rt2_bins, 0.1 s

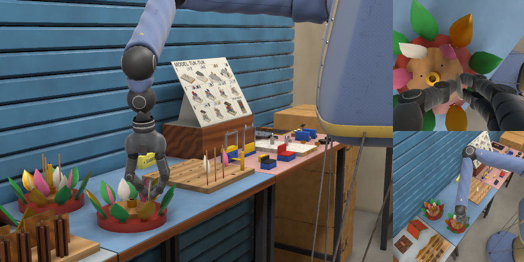R 630 15 73, -2 -14 -99, -99 -13 4, 1, tips 0 -13 176, 15 11 178, -15 11 178. Base. Camera 274 1370 503, 16 -97 -19, -99 -16 -1

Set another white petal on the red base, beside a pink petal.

0 127 128 127 131 125 128 255 128 128 128 128 128 128 128 128 128 128 128 128
